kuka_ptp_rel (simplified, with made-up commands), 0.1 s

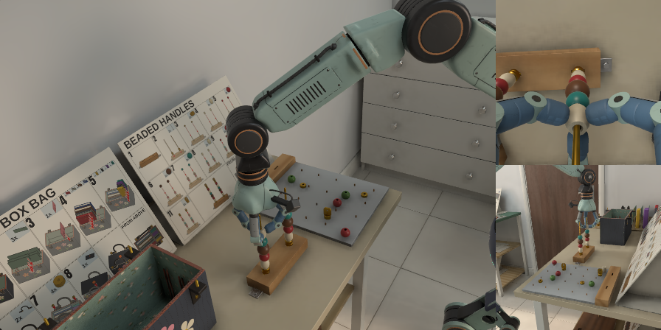R joints -24 39 75 -4 59 -17, 531 242 940, -1 -1 -100, 73 68 -1, 16, tips 0 -17 132, 14 8 132, -13 7 132. Torso joints 270. Base. Camera 232 906 1610, 35 -75 -56, -93 -36 -10

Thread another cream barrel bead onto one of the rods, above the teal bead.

GRIP(1.3)
